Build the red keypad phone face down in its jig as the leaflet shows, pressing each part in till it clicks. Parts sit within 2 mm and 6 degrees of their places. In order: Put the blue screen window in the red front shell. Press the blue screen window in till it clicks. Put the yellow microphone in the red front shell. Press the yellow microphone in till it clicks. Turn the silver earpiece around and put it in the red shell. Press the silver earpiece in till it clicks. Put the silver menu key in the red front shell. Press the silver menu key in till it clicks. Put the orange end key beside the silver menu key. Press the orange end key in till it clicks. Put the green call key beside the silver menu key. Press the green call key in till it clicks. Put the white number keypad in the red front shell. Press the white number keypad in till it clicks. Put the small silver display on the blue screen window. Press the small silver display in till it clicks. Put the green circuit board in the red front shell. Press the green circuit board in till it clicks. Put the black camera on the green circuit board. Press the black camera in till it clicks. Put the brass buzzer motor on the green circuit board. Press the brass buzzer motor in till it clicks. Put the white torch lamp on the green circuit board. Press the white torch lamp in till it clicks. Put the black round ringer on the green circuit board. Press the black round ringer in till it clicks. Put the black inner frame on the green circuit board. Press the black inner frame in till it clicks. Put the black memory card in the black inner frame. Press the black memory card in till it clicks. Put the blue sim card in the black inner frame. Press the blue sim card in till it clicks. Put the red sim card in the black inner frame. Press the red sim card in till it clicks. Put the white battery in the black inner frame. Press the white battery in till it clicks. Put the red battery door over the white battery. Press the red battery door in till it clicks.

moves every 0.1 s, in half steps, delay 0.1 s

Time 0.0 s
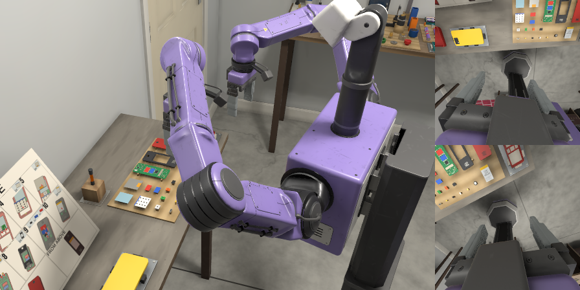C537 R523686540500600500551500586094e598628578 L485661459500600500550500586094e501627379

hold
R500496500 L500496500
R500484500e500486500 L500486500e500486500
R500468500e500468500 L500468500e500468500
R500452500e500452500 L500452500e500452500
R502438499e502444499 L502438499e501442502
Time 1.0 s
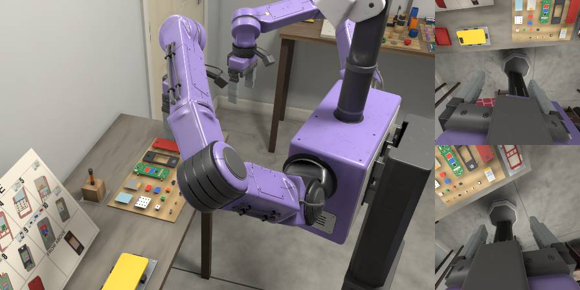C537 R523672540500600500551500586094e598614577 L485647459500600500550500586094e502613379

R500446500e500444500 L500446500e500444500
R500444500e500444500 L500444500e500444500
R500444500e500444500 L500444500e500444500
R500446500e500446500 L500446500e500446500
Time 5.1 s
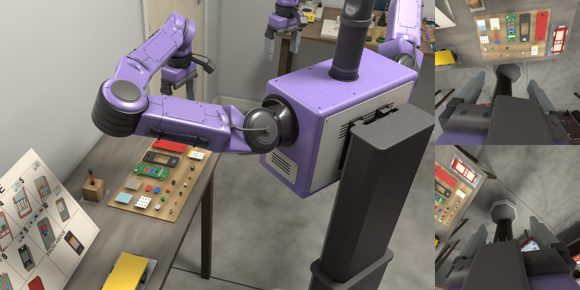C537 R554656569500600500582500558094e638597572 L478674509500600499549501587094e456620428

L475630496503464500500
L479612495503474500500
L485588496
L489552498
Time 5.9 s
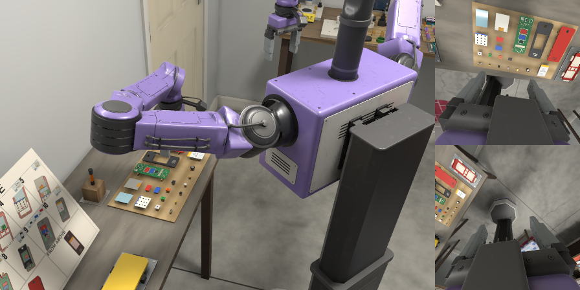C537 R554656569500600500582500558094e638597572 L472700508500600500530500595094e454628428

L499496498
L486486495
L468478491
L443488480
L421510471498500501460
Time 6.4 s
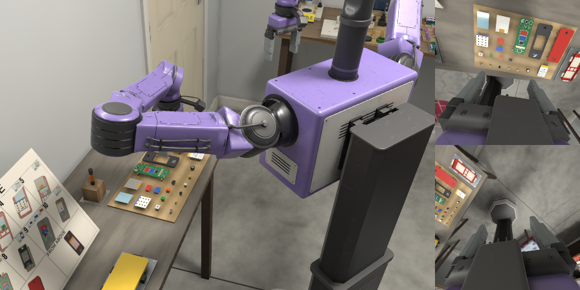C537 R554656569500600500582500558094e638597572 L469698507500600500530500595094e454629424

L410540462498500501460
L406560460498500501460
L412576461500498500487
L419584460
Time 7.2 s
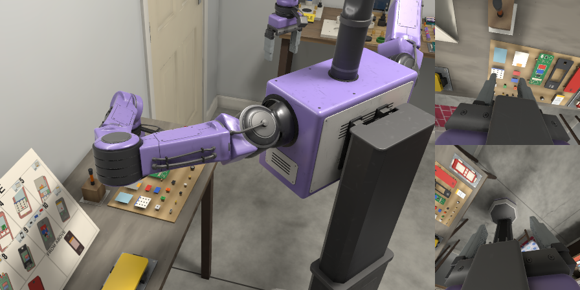C537 R554656569500600500582500558094e638597572 L442720495501600500530500596048e456639416

L465574483
L480562490
L489538495
L496518498
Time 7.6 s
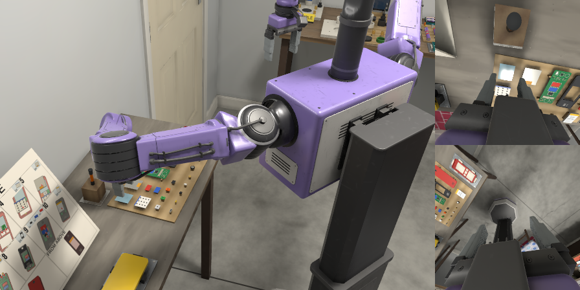C537 R554656569500600500582500558094e638597572 L436731492500600500530500596048e455639419

hold
hold
hold
L501508502
L502518499
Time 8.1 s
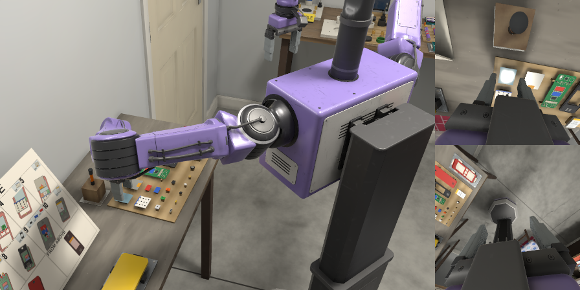C537 R554656569500600500582500558094e638597572 L436733491500600500529500596048e455639420

L502526499
L502528499
L500520500
hold
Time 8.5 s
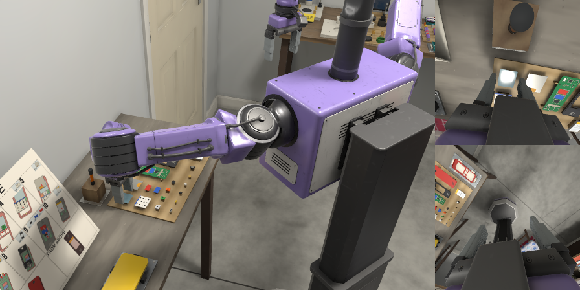C537 R554656569500600500582500558094e638597572 L436738491500600500529500596048e454639422

L500502500
L500500500500500500497
hold
L500500500500500500497
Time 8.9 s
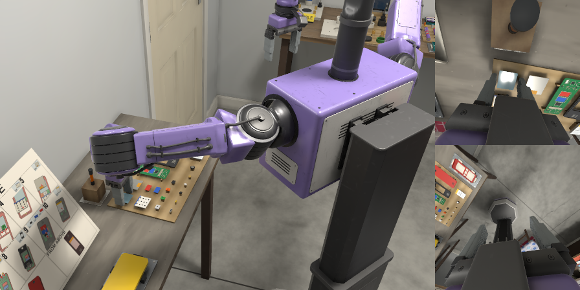C537 R554656569500600500582500558094e638597572 L436738491500600500529500596045e454639423

hold
L500500500500500500497
hold
L500500500500500500497
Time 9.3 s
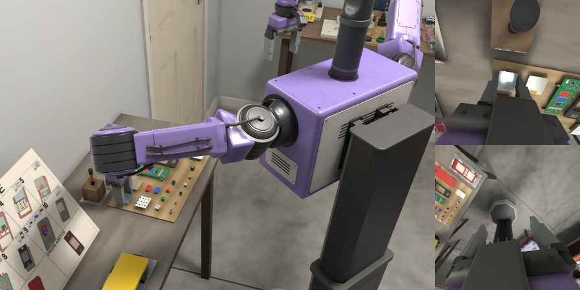C537 R554656569500600500582500558094e638597572 L436738491500600500529500596039e454639423

hold
L502500499500500500497
hold
hold
L500500500
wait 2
L501484502
L502468503
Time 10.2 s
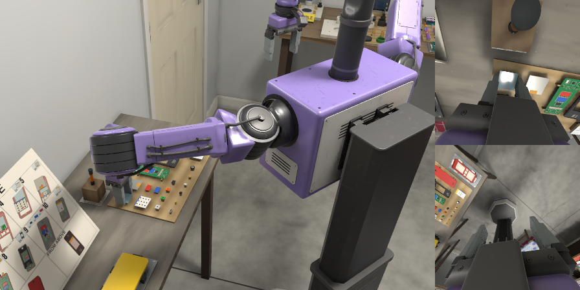C537 R554656569500600500582500558094e638597572 L436738491500600500529500596037e454639422

L512442513
L524430529
L541438562
L552458591
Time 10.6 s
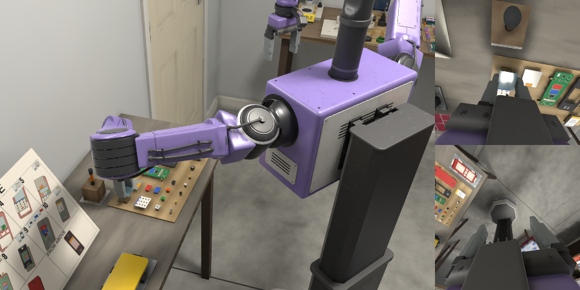C537 R554656568500600500582500558094e638597572 L438729494500600500529500596037e454637421

L559480613
L562492621499498498500
L564498621
L566498620
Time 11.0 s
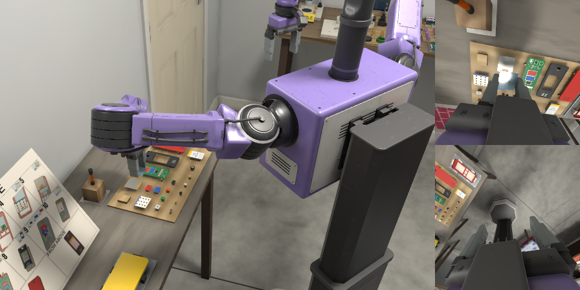C537 R554656569500600500582500558094e638597572 L448725513500600499529501596037e451630442

L565498619503498500500
L565498619
L565500619
L564502621500498500500
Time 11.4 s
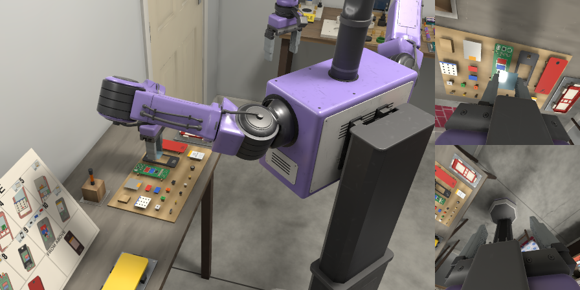C537 R554656569500600500582500558094e638597572 L459725532500600499528501596037e453629462

L564502621
L564504621
L564504617502498499500
L562506615
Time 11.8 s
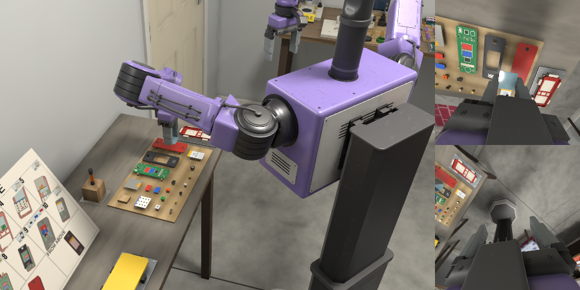C537 R554656569500600500582500558094e638597572 L468725550500600498527502596037e458631478

L558508606
L551512596503500500500
L542518581
L533522562
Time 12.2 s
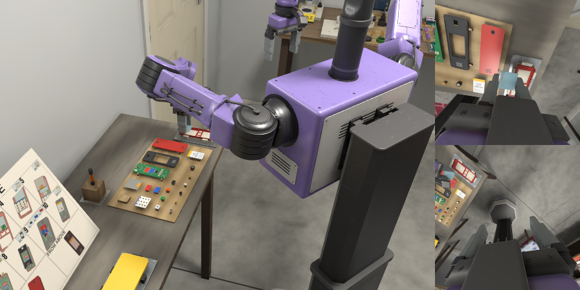C537 R554656569500600500582500558094e638597572 L479727570500600499527501596037e471638497

L520518537
hold
hold
hold
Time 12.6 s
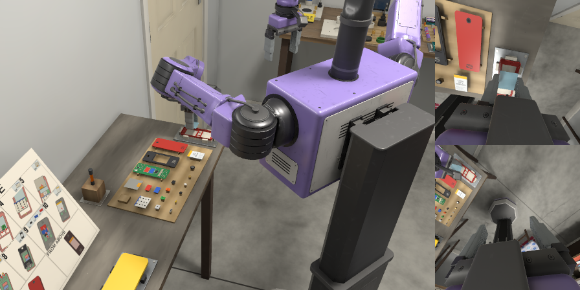C537 R554656569500600500582500558094e638597572 L483729577500600499527501596037e475641501

hold
hold
L498520501
L497538502
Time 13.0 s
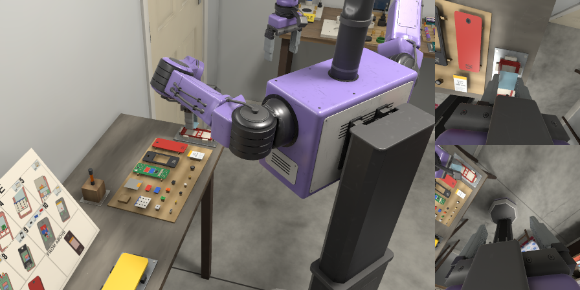C537 R554656569500600500582500558094e638597572 L483730577500600500527500596037e475641501

L498544501
L498532501
L498516501
L500506500500500500505
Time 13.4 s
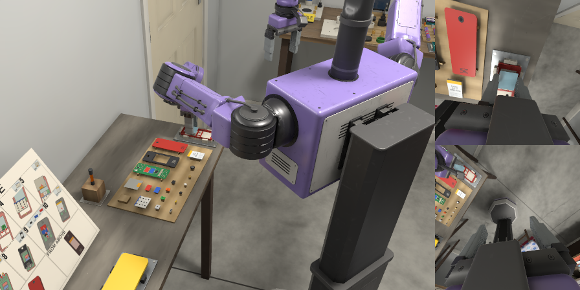C537 R554656569500600500582500558094e638597572 L482736577500600500527500596037e476645502

hold
hold
L500488500
L500478500
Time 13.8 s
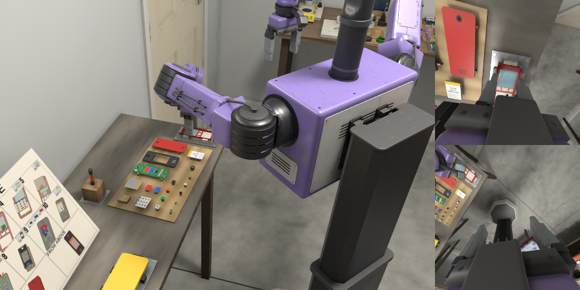C537 R554656569500600500582500558094e638597572 L482736577500600499527501596042e476645502

L500476500
hold
hold
hold
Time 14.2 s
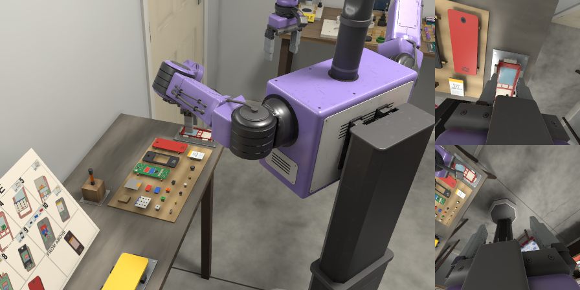C537 R554656569500600500582500558094e638597572 L483733577500600500527500596042e476643501

hold
L498500501500500500460
L498502501500500500460
L498512501500500500479
L500520500
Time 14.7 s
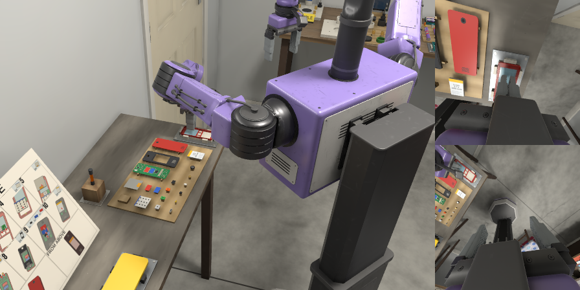C537 R554656569500600500582500558094e638597572 L482733577500600500527500596000e476644502

L500524500
L500522500
L500522500
L502526499
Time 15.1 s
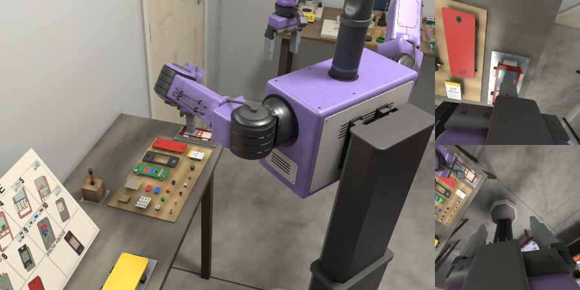C537 R554656569500600500582500558094e638597572 L482737577500600499526501596000e477646502

L502524499
L502528499
L502530499
hold
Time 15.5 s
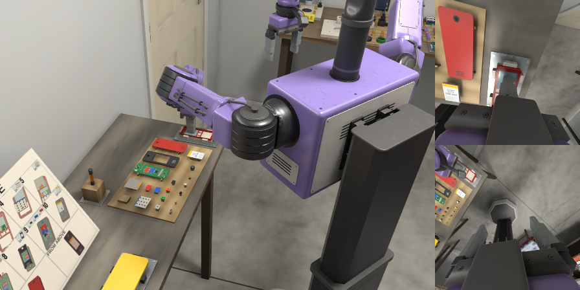C537 R554656568500600500582500558094e638597572 L482738577500600500526500596000e477647502

hold
L500514500
L500498500
L500486500
L500474500
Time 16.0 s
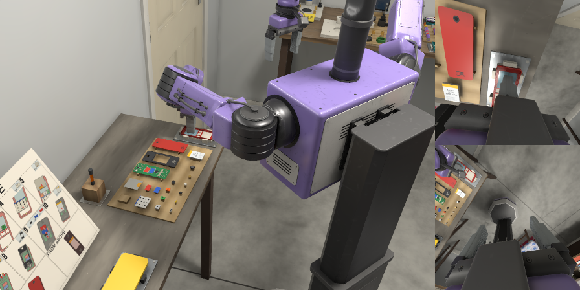C537 R554656568500600500582500558094e638597572 L482738577500600500527500596000e477647502

L500466500
L501462494
L495450474
L488438447500500500526
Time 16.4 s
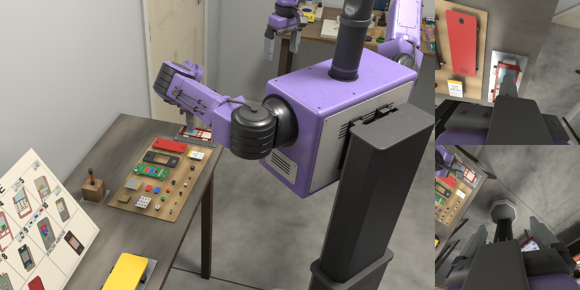C537 R554656568500600500582500558094e638597572 L482732577500600500527500596000e475642501

L480434415
L475440389
L477454371500502500500
L481466363500504500500
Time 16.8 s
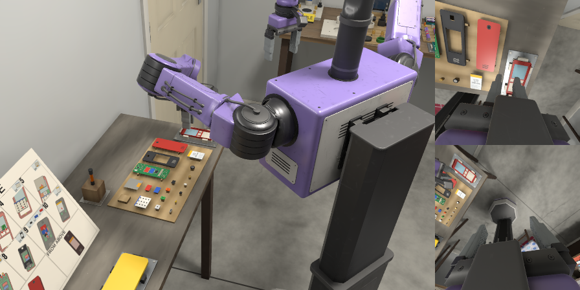C537 R554656569500600500582500558094e638597572 L479722563500600500527500596026e463630486

L485486362
L489502359497504500500
L487514358
L487518358
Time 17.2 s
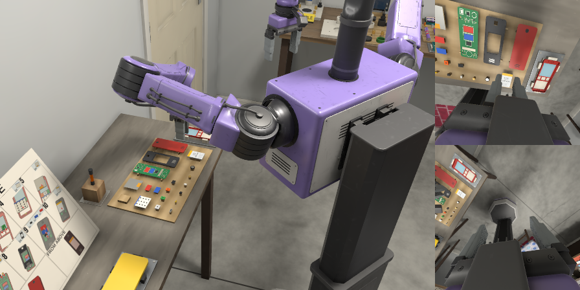C537 R554656569500600500582500558094e638597572 L476719540499600501529499596026e455626466

L487520358
L490522358
L490526361e493528362
L489530364
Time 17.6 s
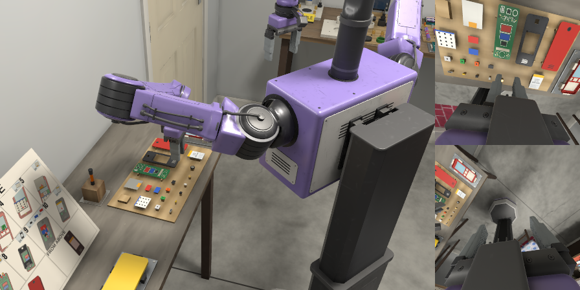C537 R554656569500600500582500558094e638597572 L474723516500600501529500596026e452627443

L490534376
L491536387
L495542412
L497542435
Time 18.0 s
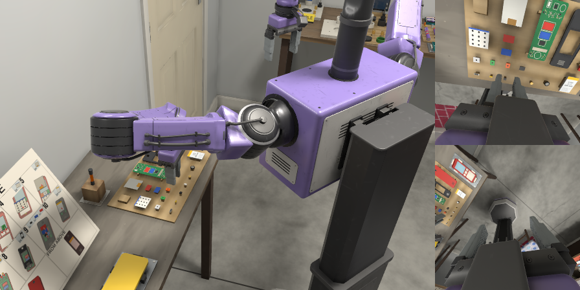C537 R554656569500600500582500558094e638597572 L472728496500600501529500596026e455637421

L500532463
L500518483
hold
hold
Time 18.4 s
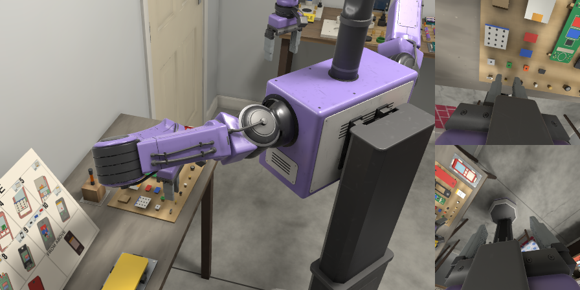C537 R554656569500600500582500558094e638597572 L472733489500600500529500596026e456640416

hold
L500508500500502500497
L500516500
L500526500502502499497
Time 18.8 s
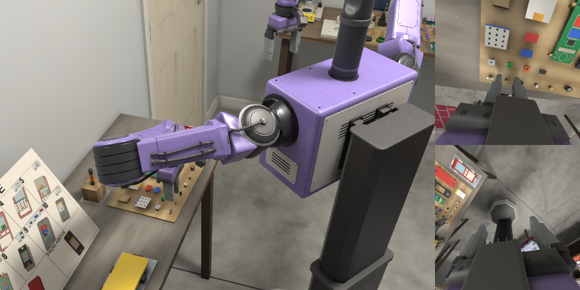C537 R554656569500600500582500558094e638597572 L472734489500600500530500595023e456640417

L500528500502500499497
L500522500500500500497
hold
hold
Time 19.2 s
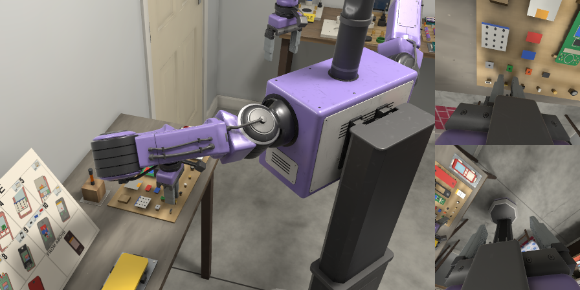C537 R554656569500600500582500558094e638597572 L472738489500600500530500595019e455639420

L502500499500500500497
hold
L502500499500500500497
hold
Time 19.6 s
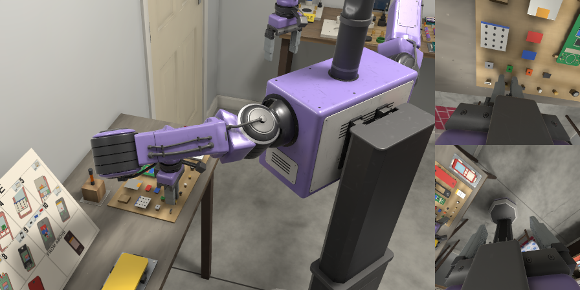C537 R554656569500600500582500558094e638597572 L472738489500600500530500595013e455639420

L500500500500500500497
hold
L500500500500500500497
hold
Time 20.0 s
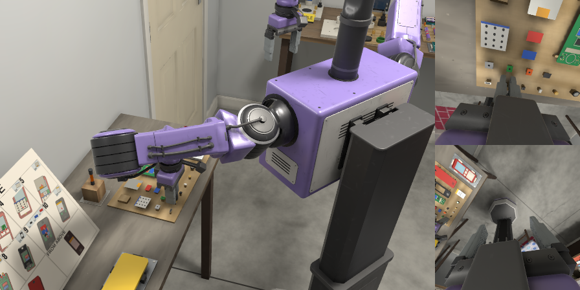C537 R554656569500600500582500558094e638597572 L472738489500600500530500595007e455639420

hold
hold
L500484500
L501468504
L505446524
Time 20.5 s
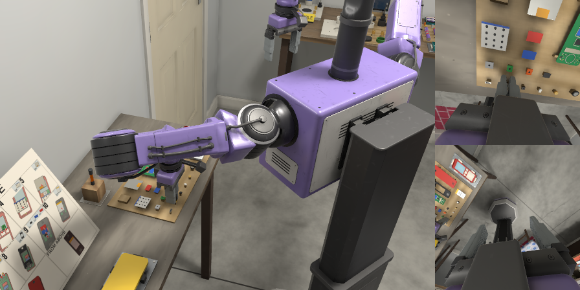C537 R554656569500600500582500558094e638597572 L472736489500600500530500595007e455639419

L510432547
L516432580
L525440605
L536456623499498498500
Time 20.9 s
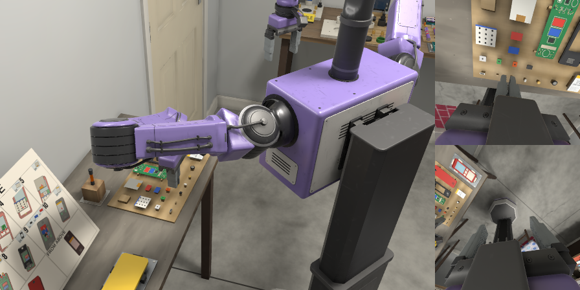C537 R554656568500600500582500558094e638597572 L474725500499600500530500595007e453631430

L545468628
L549478630
L552486631502498499500e513492639
L550494632
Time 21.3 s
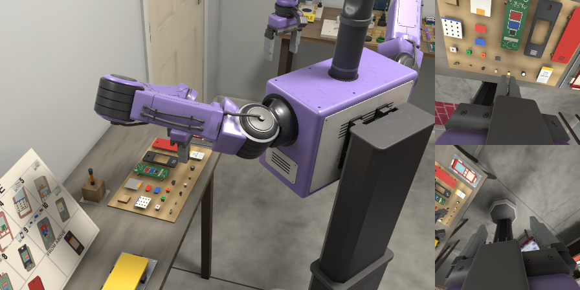C537 R554656569500600500582500558094e638597572 L482721522500600499529501596007e453625455

L550502632
L547510632502498499500
L544516631
L542524631503498500500
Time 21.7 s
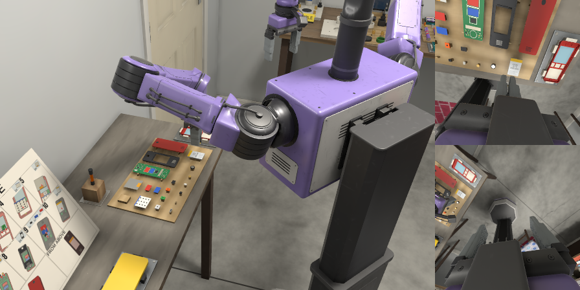C537 R554656569500600500582500558094e638597572 L490722544500600499528501596007e459627478

L536528627503498500500
L532534618
L527536604
L520542582
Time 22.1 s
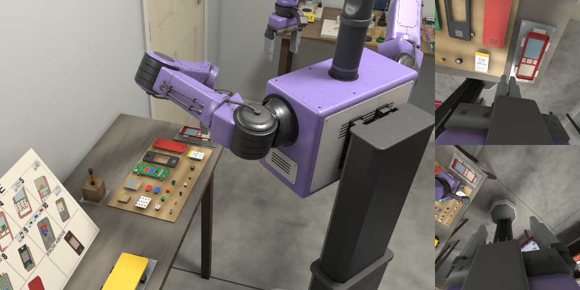C537 R554656569500600500582500558094e638597572 L497727565500600499527501596007e470634495

L515542561
L506532535
hold
hold
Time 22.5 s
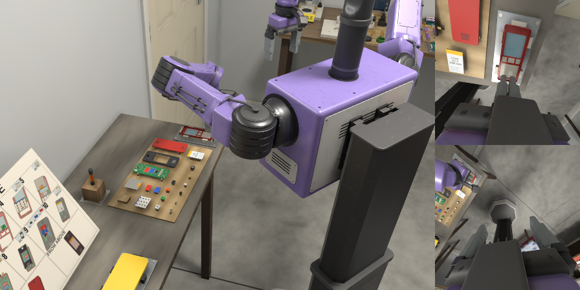C537 R554656569500600500582500558094e638597572 L499732573500600499527501596007e476640501

hold
hold
hold
hold
L498514501
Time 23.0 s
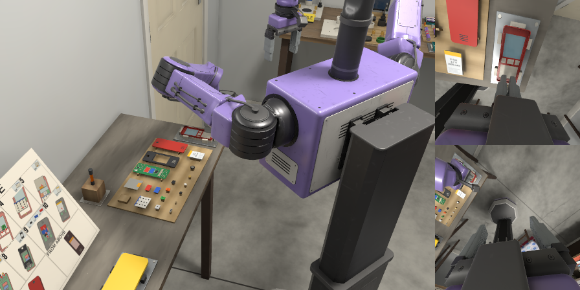C537 R554656569500600500582500558094e638597572 L499732573500600500527500596007e475640501

L498526501
L500532500
L500524500
L500514500
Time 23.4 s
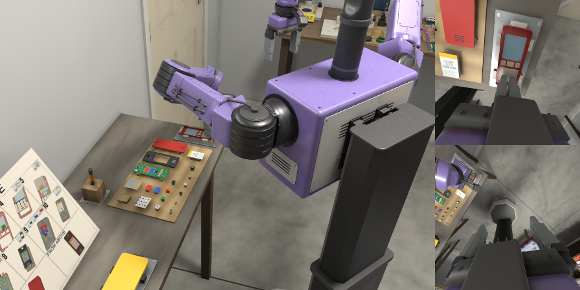C537 R554656569500600500582500558094e638597572 L498737573500600500527500596007e476643502

L500506500500500500506
hold
hold
hold
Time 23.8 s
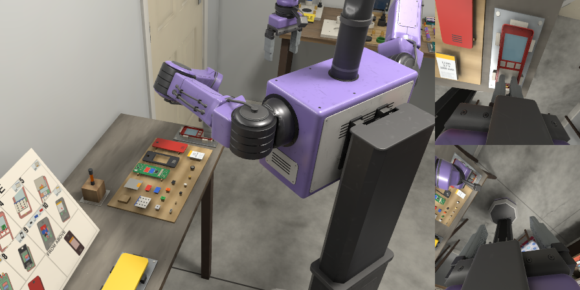C537 R554656569500600500582500558094e638597572 L498738573500600500527500596013e476644502

L500498500
L500486500
L500476500
L500476500
L500488500500500500507
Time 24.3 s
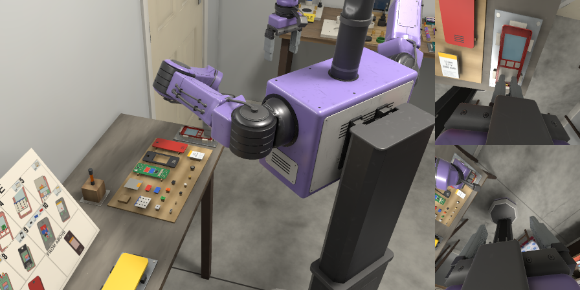C537 R554656569500600500582500558094e638597572 L498735573500600500527500596013e476642501

hold
L500500500
hold
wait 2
L500500500500500500480
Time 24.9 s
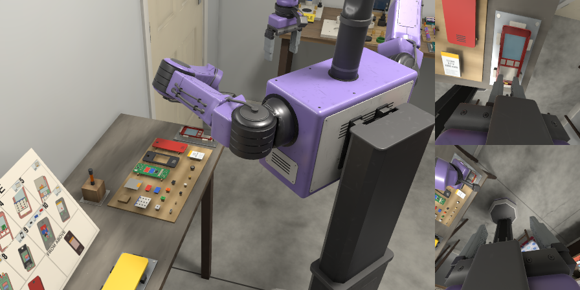C537 R554656569500600500582500558094e638597572 L498734573500600500527500596020e476642501

L498502501
L498506501
L498508501
L500512500
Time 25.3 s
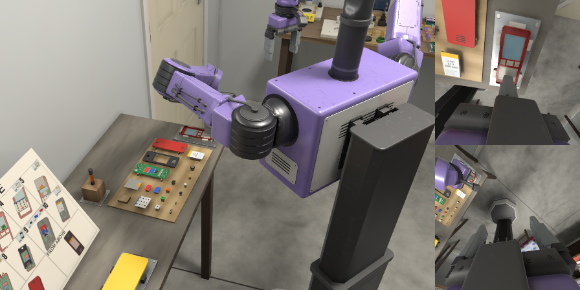C537 R554656569500600500582500558094e638597572 L498735573500600500527500596000e476642502

L500514500
L500520500
L500524500
L502520499
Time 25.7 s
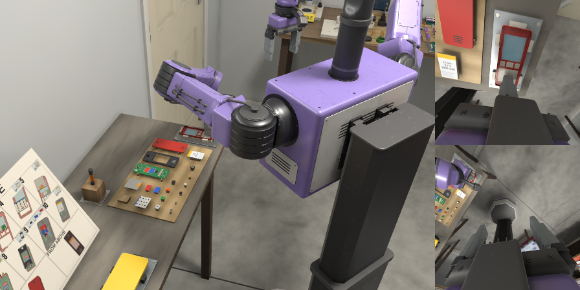C537 R554656569500600500582500558094e638597572 L498737573500600500527500596000e476643502

L502518499
L502518499500500500500
hold
hold
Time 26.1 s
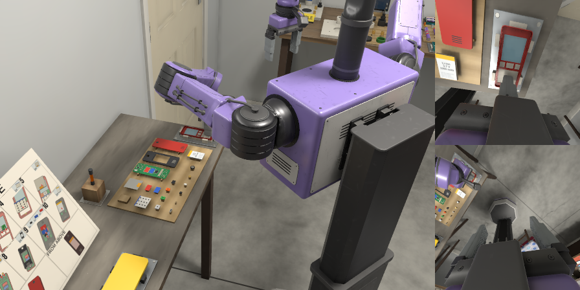C537 R554656568500600500582500558094e638597572 L498737573500600500527500596000e476644502

hold
hold
hold
hold
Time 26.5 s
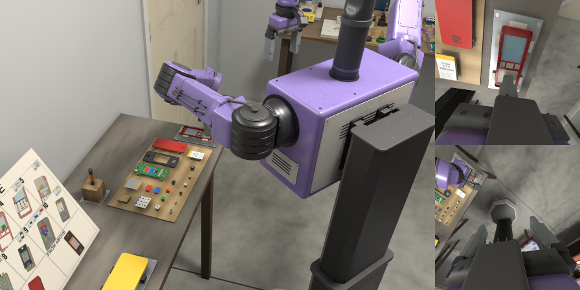C537 R554656568500600500582500558094e638597572 L498737573500600501527499596000e476644502

L500508500
L500496500
L500486500
L500476500
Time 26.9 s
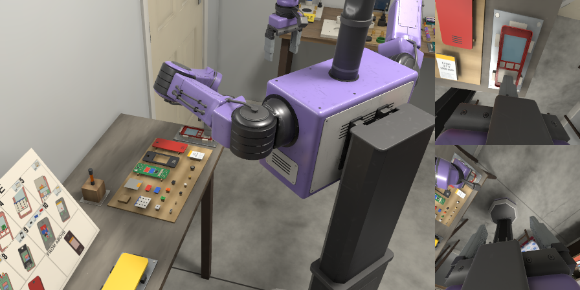C537 R554656569500600500582500558094e638597572 L498737573500600500527500596000e476643502

L500468500
L498464494
L488454477
L473446453500500500526
